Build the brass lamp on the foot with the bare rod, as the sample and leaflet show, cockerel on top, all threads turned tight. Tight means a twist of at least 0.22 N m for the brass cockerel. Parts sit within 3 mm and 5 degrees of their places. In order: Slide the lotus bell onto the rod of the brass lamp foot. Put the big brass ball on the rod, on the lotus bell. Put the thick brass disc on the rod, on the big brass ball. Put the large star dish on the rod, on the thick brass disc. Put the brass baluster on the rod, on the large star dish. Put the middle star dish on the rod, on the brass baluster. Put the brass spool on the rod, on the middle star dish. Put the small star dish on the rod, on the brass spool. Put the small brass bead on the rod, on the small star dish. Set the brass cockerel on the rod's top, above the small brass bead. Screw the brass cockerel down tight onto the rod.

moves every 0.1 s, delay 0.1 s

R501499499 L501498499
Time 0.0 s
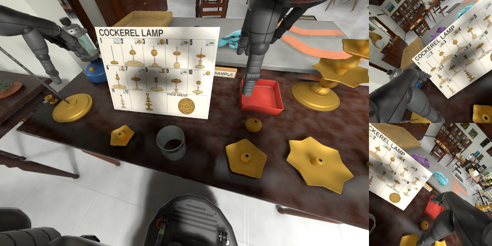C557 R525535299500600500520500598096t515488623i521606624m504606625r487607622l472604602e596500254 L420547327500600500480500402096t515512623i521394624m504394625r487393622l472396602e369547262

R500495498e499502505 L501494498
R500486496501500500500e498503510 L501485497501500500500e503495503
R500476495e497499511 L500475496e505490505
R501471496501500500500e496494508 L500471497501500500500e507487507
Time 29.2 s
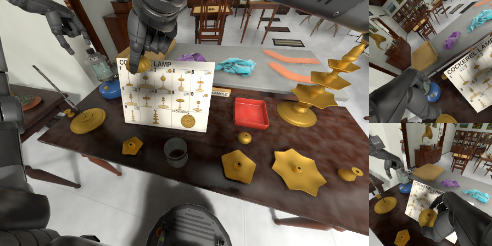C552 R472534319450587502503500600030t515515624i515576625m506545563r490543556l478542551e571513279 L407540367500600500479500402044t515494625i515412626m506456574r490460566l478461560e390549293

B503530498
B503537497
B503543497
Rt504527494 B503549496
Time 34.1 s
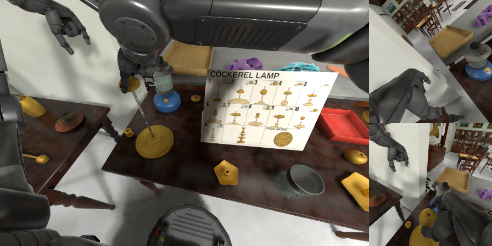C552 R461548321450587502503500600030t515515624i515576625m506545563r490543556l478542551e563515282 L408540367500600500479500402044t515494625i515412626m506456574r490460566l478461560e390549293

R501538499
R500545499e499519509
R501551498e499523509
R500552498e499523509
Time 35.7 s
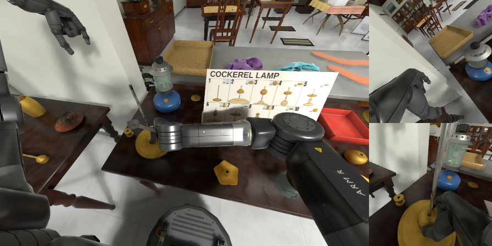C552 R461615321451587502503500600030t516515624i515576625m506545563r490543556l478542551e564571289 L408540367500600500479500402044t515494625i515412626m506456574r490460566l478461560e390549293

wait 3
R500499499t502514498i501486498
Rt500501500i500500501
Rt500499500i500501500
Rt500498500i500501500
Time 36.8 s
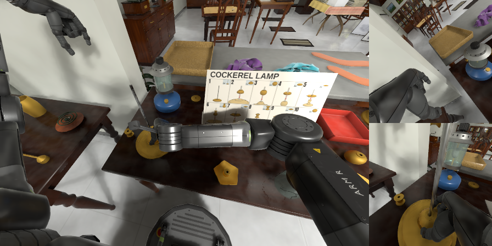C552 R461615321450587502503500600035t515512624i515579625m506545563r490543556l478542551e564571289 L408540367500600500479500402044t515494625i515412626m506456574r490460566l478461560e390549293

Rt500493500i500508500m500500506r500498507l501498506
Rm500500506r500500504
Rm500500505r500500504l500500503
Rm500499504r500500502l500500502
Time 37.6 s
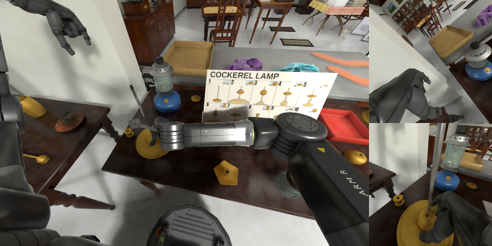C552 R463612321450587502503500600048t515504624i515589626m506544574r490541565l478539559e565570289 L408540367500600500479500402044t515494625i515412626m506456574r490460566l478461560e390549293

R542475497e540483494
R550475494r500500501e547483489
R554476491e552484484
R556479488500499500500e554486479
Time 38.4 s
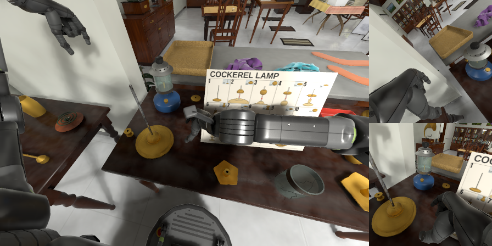C552 R502596315450587502503499600047t515504624i515589626m506544574r490541566l479539559e601559276 L407540367500600500479500402044t515494625i515412626m506456574r490460566l478461560e390549293

R559490486500499500500e549491450
R559492487500499500500e545493445
R560494488e542493440
R560495488500499500500
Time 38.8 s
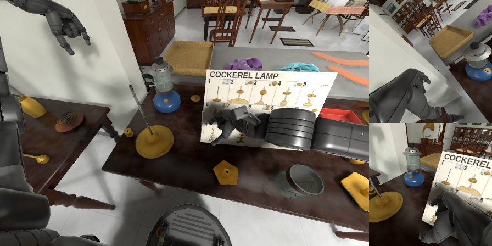C552 R525593310450587501502499600047t515504624i515589626m506544574r490541566l479539559e621556257 L407540367500600500479500402044t515494625i515412626m506456574r490460566l478461560e389549293

R560497489
R561497490500499500500
R561499491499499500500
R561500492
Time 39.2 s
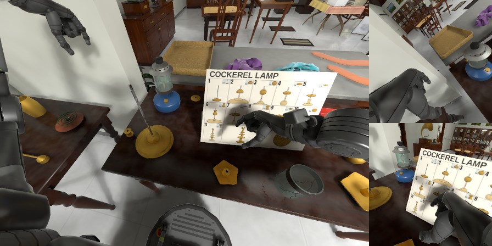C552 R548592306450587501501499600047t515504624i515589626m506544574r490541566l479539559e633554233 L407540367500600500479500402044t515494625i515412626m506456574r490460566l478461560e389549293

R561501493500498500500 L500499499
R561502493
R561503493
R561504494
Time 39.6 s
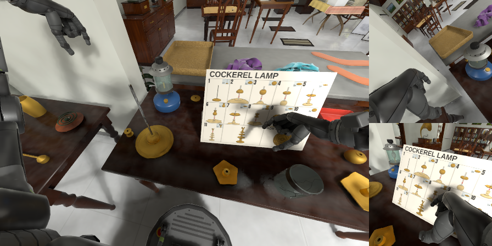C552 R572593303450586500499500600047t515504624i515589626m506544574r490541566l479539559e636554212 L407540367500600500479500402044t515494625i515412626m506456574r490460566l478461560e389549293

R560504494500499499500
R560505494500498499500
R560505494
R560506494500499500500
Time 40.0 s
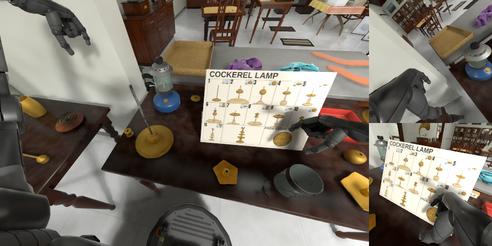C552 R596595301450587499498500600047t515504624i515589626m506544574r490541566l479539559e635553201 L407540367500600500479500402044t515494625i515412626m506456574r490460566l478461560e389549294

R561506495500499500500
R560506494
R560506494
R560508493500499500500
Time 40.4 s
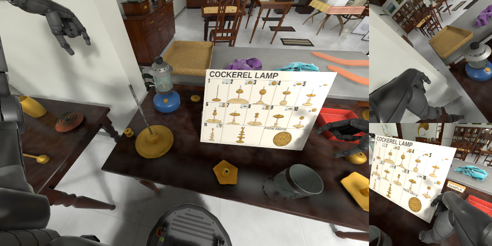C552 R620597299450586499497500600047t515504624i515589626m506544574r490541566l479539559e635553199 L407540367500600500479500402044t515494625i515412626m506456574r490460566l478461560e389549294

R560508493
R559509493e503503521
R556510494500499499500e501503525
R553511494e501503531
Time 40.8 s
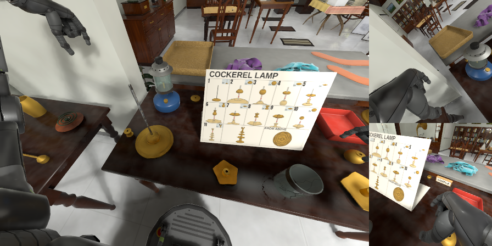C552 R643601297449586498496500600047t515504624i515589626m506544574r490541566l479539559e635555204 L407540367500600500479500402044t515494625i515412626m506456574r490460566l478461560e389549294

R543514496
R530515498
R516512500
R506506500
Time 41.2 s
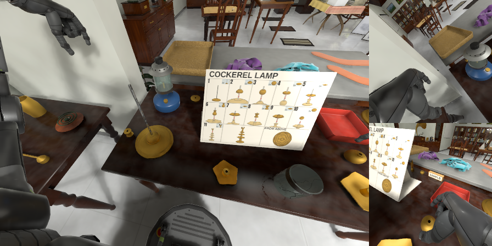C552 R658607296449586498495499600047t515504624i515589626m506544574r490541566l479539559e635556216 L407540367500600500479500402044t515494625i515412626m506456574r490460566l478461560e389549293

hold
R499499499
hold
hold
hold
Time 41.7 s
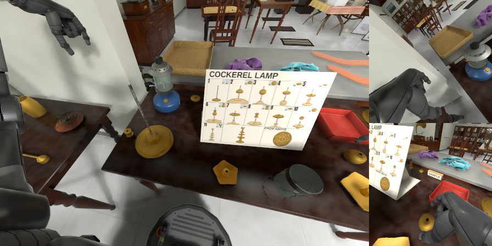C552 R659608296450587498495500600047t515504624i515589626m506544574r490541566l479539559e635557218 L407540367500600500479500402044t515494625i515412626m506456574r490460566l478461560e389549293

R499498500
R499498501
hold
hold
hold
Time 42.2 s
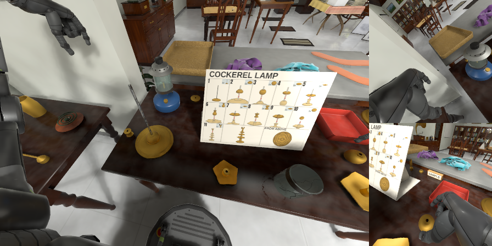C552 R659608296450587498495500600047t515504624i515589626m506544574r490541566l479539559e635557218 L407540367500600500479500402044t515494625i515412626m506456574r490460566l478461560e389549293

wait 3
R499508499
R498517498
R498522498
R499520499
R500518500
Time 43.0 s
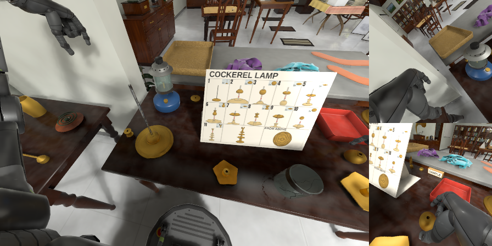C552 R659614296450586498495500600047t515504624i515589626m506544574r490541566l479539559e635559218 L407540367500600500479500402044t515494625i515412626m506456574r490460566l478461560e389549293

R499516499
R499510499
hold
hold
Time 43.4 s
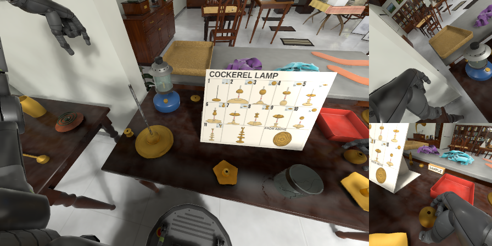C552 R659620296450586498495500600047t515504624i515589626m506544574r490541566l479539559e634562220 L407540367500600500479500402044t515494625i515412626m506456574r490460566l478461560e389549293

hold
Rt500505500i501496500
hold
Ri500496500
Rt500504500i500496500
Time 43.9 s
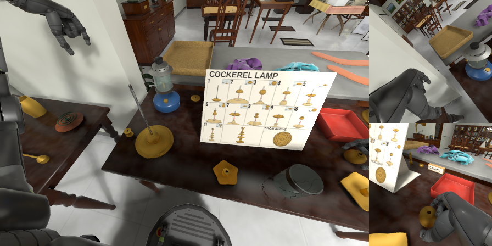C552 R659620296450587498495500600041t515508624i515586626m506544574r490541566l479539559e634562220 L407540367500600500479500402044t515494625i515412626m506456574r490460566l478461560e389549293

Rt500504500i500495500
Rt500504500
Rt500503500i500495500
Rt500503500i500495500
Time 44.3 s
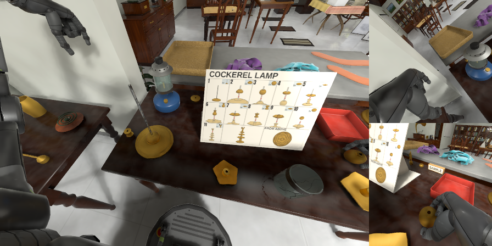C552 R659620296450587498495500600035t515513624i515581626m506544574r490541566l479539559e634562220 L407540367500600500479500402044t515494625i515412626m506456574r490460566l478461560e389549293

Rt500503500i500495500
Rt500504500i499500500
Rt499500500i500499500
Rt500510499i501488498m500500498r500500499l500500499
Rt501521496i502477495m500500497r500500497l500500497
Rt502528493i503470492m500500497
Rm500500497r500500497
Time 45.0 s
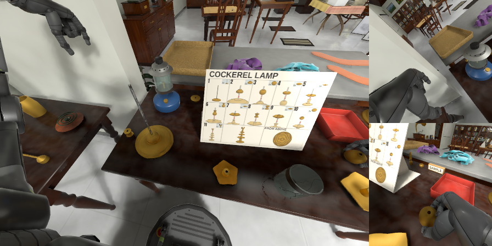C552 R659621296450587498495500600029t515517624i515576625m506544572r490540564l479539557e634562220 L407540367500600500479500402044t515494625i515412626m506456574r490460566l478461560e389549293

Rt502529493i504470492m500500497r500500497l501501498
R498493499i505470492m500500497l501501498
R496485500m500500497r500500497l501501498
R487476502m500500497l500500498
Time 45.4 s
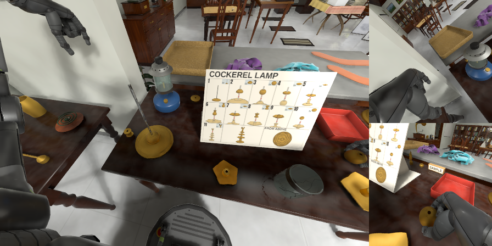C552 R658620296450587498495500600028t514517624i515576625m506544568r490540561l479540555e634561220 L407540367500600500479500402044t515494625i515412626m506456574r490460566l478461560e389549293

R474470503t504529493m500500497r500501497l500500498
R462467504
R453466506t505529493m500500497r500501498l500501498
R447467507
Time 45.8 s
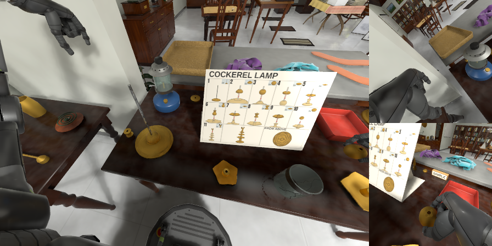C552 R648610297450587498495500600028t513517624i516576625m506544565r490541558l479540553e635557211 L407540367500600500479500402044t515494625i515412626m506456574r490460566l478461560e389549293

R444469508
R445471507t505529493m500501499r500501499l500501499
R445471507
R444472507
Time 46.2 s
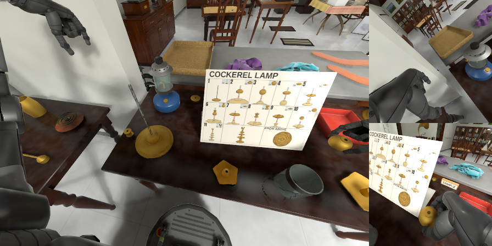C552 R630600300450587498495500600028t514517624i516576625m506544563r490542557l478542551e635554203 L407540367500600500479500402044t515494625i515412626m506456574r490460566l478461560e389549293

R443472507500501501500
R443473507
R444473506
R444474506e502497514
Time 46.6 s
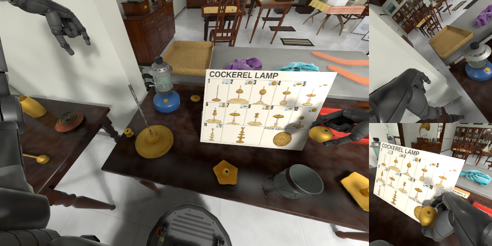C552 R605589304450587498496500600029t514517624i516576625m506545563r490542556l478542551e635553202 L407540367500600500479500402044t515494625i515412626m506456574r490460566l478461560e389549293

R444474507e502494519
R444474507500501500500t506529493r500501499
R443474506
R444474505
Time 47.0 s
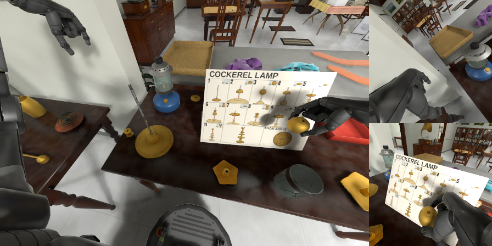C552 R586581306450587498496500600029t515517624i516576625m506545563r490542556l478542551e635551209 L407540367500600500479500402044t515494625i515412626m506456574r490460566l478461560e389549293

R444474506
R444473506500501501500
R444474506e491486545
R444473506e488482546
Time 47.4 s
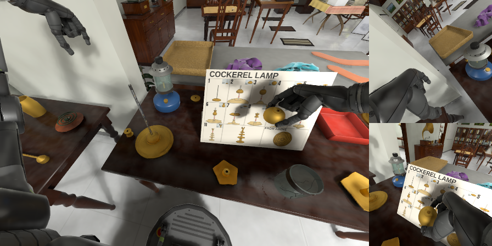C552 R561571309450587498497500600029t517517624i515576625m506545563r490543556l478542551e634549223 L407540367500600500479500402044t515494625i515412626m506456574r490460566l478461560e389549293

R445474505t502529492i503471492e483477547
R445474505501501500500
R445474506
R445474506501501501500
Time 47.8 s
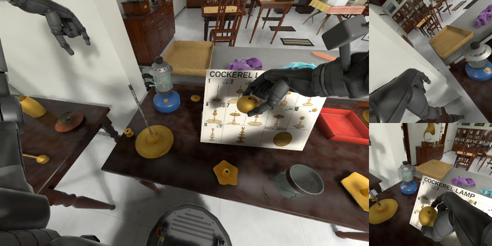C552 R542563311450587499498500600028t516517624i515576625m506545563r490543556l478542551e629540241 L407540367500600500479500402044t515494625i515412626m506456574r490460566l478461560e389549293

R445473506500501501500
R444473505e461470543
R445474505500502500500e457469538
R445475505e454469533
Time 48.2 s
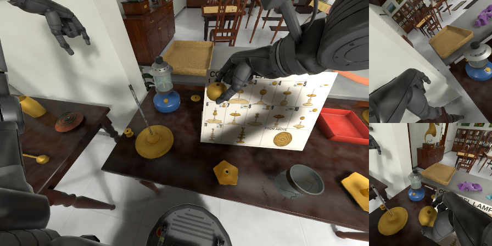C552 R517552314450587499499500600028t516517624i514576625m506545563r490543556l478542551e616531258 L407540367500600500479500402044t515494625i515412626m506456574r490460566l478461560e389549293

R445475505
R445477506501501501500
R444476506501501501500
R444480505
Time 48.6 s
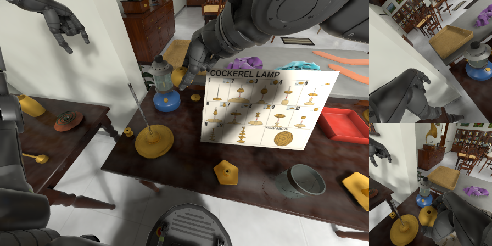C552 R495543316450586500501500600028t516517624i514576625m506545563r490543556l478542551e597519270 L407539366500600500479500402044t515494625i515412626m506456574r490460566l478461560e390548293

R442482505500501500500e443480516
R444488505e444483512
R447494505501502501500
R457503503t502528493
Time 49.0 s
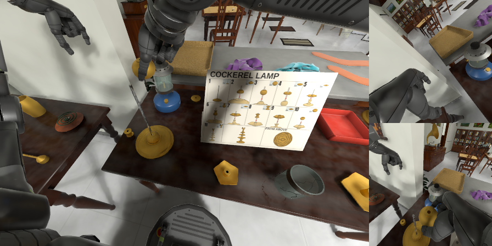C552 R473538320450587500502501600028t516517624i514576625m506545563r490543556l478542551e576512277 L407540367500600500479500402044t515494625i515412626m506456574r490460566l478461560e390549293

R469507502
R483507501
hold
hold
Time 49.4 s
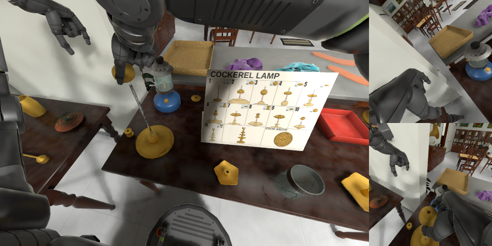C552 R461542321450586501503500600028t515517624i514576625m506545563r490543556l478542551e563512280 L408540367500600500479500402044t515494625i515412626m506456574r490460566l478461560e390549293

R502497498
hold
hold
hold
hold
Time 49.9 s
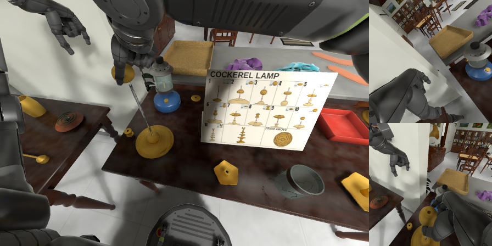C552 R461542321450586502503500600028t515517624i514576625m506545563r490543556l478542551e562512280 L408540367500600500479500402044t515494625i515412626m506456574r490460566l478461560e390549293

R503497498
hold
hold
hold
R503502498
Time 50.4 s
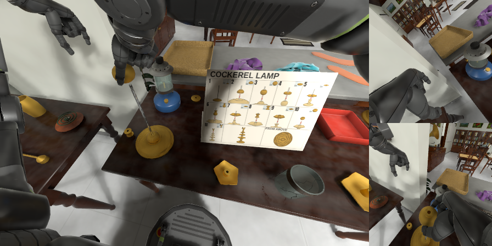C552 R461542321449586502503500600028t515517624i514576625m506545563r490543556l478542551e563512280 L408540367500600500479500402044t515494625i515412626m506456574r490460566l478461560e390549293

R504506497
R504508498
R503505498
R501502499
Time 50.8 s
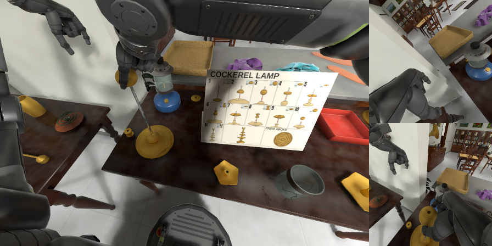C552 R462544320449586502503500600028t515517624i514576625m506545563r490543556l478542551e564513281 L408540367500600500479500402044t515494625i515412626m506456574r490460566l478461560e390549293

R501499498500500499500
hold
hold
hold
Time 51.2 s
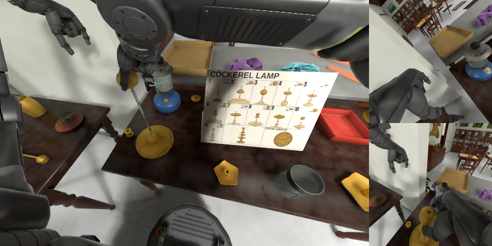C552 R462546320450587502503500600028t515517624i514576625m506545563r490543556l478542551e564514281 L408540367500600500479500402044t515494625i515412626m506456574r490460566l478461560e390549293

hold
hold
Rt501528493
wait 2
R502507498
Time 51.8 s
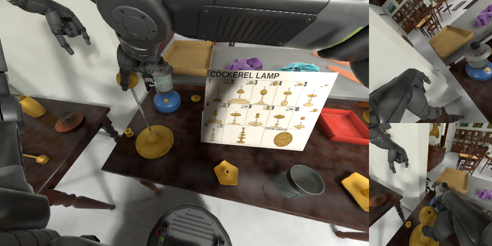C552 R462546320450587502503500600028t514518624i514576625m506545563r490543556l478542551e564514281 L408540367500600500479500402044t515494625i515412626m506456574r490460566l478461560e390549293

R502520498e502508504
R502534498e501512506
R502541498t504528493e499516508
R502546498e499519509
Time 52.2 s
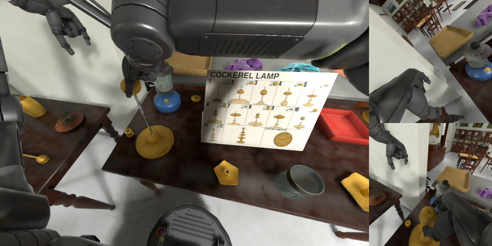C552 R462553320450587502503500600028t513518624i515577625m506545563r490543556l478542551e565516282 L408540367500600500479500402044t515494625i515412626m506456574r490460566l478461560e390549293

R501548498e499522511
R501549498e497525510
R501550498e498527510
R501548498
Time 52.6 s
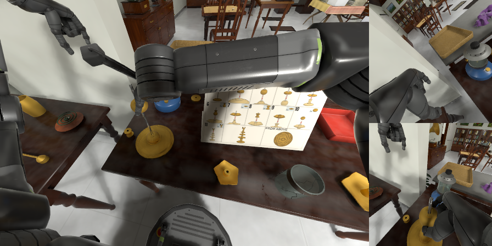C552 R462572320450587502503500600028t514518624i515576625m506545563r490543556l478542551e564524286 L408540366500600500479500402044t515494625i515412626m506456574r490460566l478461560e390549293

R502549498e498541511
R502546498e499550511
R501544498e500553508
R501536498e499541504
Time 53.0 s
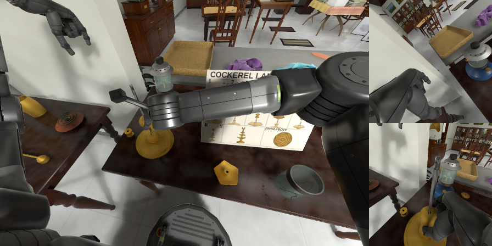C552 R462592320450587502503500600028t514518624i515577625m506545563r490543556l478542551e564539290 L408540367500600500479500402044t515494625i515412626m506456574r490460566l478461560e390549293

R501527498e499533501
R501519498e499527501
R501513498e500522500
R501506498e499512500
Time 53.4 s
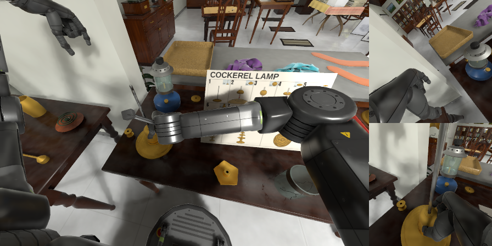C552 R462604321450587502503500600028t514518624i515577625m506545563r490543556l478542551e564554291 L408540367500600500479500402044t515494625i515412626m506456574r490460566l478461560e390549293

Re499504500
hold
hold
hold
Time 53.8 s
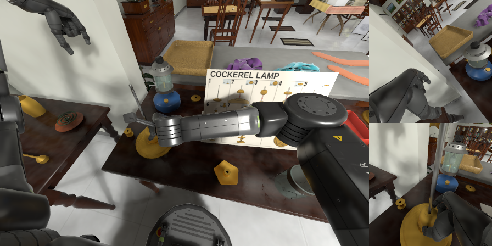C552 R462606320450587502503500600028t514518624i515577625m506545563r490543556l478542551e564557291 L408540366500600500479500402044t515494625i515412626m506456574r490460566l478461560e390549293

R501498498t502514498i502484498
Rt501500500i500499500
Rt500499500i500501500
Rt500499500i500501500
Rt500498500i500501500
Rt500497500i500501500
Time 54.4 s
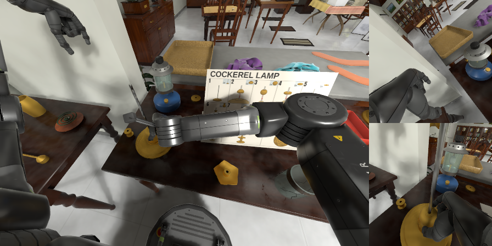C552 R462606320450587502503500600032t513516624i514580626m506545563r490543556l478542551e564557291 L408540366500600500479500402044t515494625i515412626m506456574r490460566l478461560e390549293

Rt501492500i501507500m500499504r500498504l500498503
Rt501490500i501511499m500499506l500499503
Rt501493500i500507499m500500506r500498507l501498506
Ri500502500m500500506l500499504
Ri500498500m500500505r500499504l500500503
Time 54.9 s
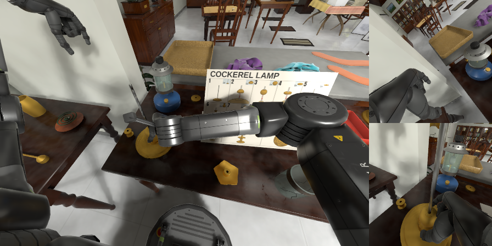C552 R462606320450587502503500600046t514506624i515590625m506544568r490541560l478540554e564557291 L408540367500600500479500402044t515494625i515412626m506456574r490460566l478461560e390549293

Rm500499504l500500502
R504495499i500499500r500500502
R509487499m500500501r500500502l501499502
R518480499m500500501
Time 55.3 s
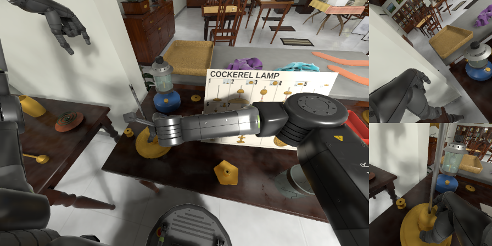C552 R462606320450587501503500600045t515505624i515588625m506543573r490540564l478540558e565557291 L408540367500600500479500402044t515494625i515412626m506456574r490460566l478461560e390549293

R529477498e528484495
R540478496e539483491
R549479495500499500500e548485486
R555483493500498500500e553489481
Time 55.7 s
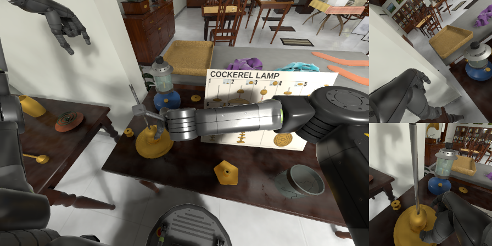C552 R472598320450587502503500600045t515505624i515588625m506543574r490540566l479539559e575552289 L408540367500600500479500402044t515494625i515412626m506456574r490460566l478461560e390549293

R557489491e555493476
R559493490500498500500e556495470
R558495489500497500500e555497465
R558498488e553498460
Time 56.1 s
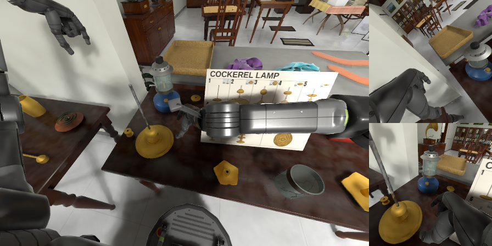C552 R494593317450587501501499600045t515505624i515588625m506543574r490540566l479539559e597548280 L407540367500600500479500402044t515494625i515412626m506456574r490460566l478461560e390549293

R558499488499498500500e549499456
R558499489499498500500e547499451
R558500489500497500500e543499447
R559500489500497500500
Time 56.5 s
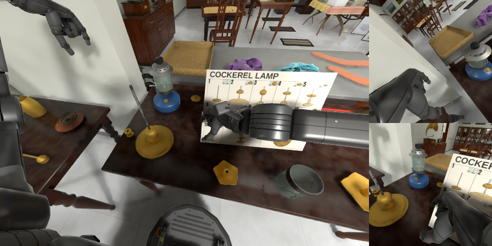C552 R516593313450587499498500600045t515505624i515588625m506543574r490540566l479539559e616548263 L407540367500600500479500402044t515494625i515412626m506456574r490460566l478461560e389549293

R559501489500497500500
R559501490
R559501490500498500500
R559501490500497500500
